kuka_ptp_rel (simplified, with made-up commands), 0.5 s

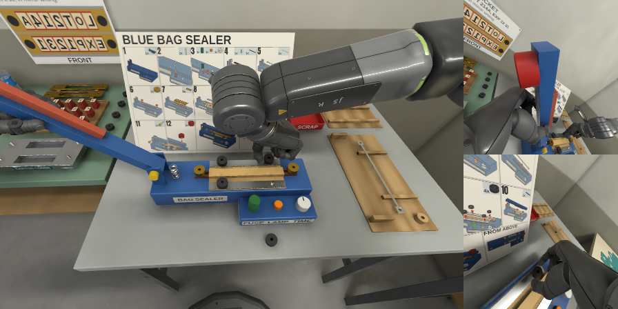R joints 123 21 -107 112 -91 107 -28, 451 -116 87, 1 1 -100, 41 -91 -1, 17, tips 15 24 124, 15 70 125, 6 43 73, -10 40 63, -21 39 56. L joints 97 97 -83 117 164 -36 11, 432 270 242, -3 -99 -17, -100 3 0, 16, tips 15 -25 124, 15 -66 126, 6 -45 62, -10 -43 55, -22 -41 51. Torso joints 171. Base. Head -4 40. Camera 167 -3 446, 63 -6 -77, -7 -100 2

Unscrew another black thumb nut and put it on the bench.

R: PTP_REL {A1 -4.64, A2 -3.50, A3 -0.97, A4 -24.39, A5 29.15, A6 5.12, A7 46.46}
R: GRIP(17.6)
R: SET_middle({middle_x 0.2, middle_y -0.1, middle_z 1.0})
R: SET_ring({ring_x 0.1, ring_y 0.3, ring_z 1.1})
R: SET_little({little_x -0.6, little_y 0.0, little_z 2.2})
L: PTP_REL {A1 -0.06, A2 0.03, A3 -0.11, A4 0.07, A5 0.08, A6 0.07, A7 -0.17}
L: GRIP(1.1)
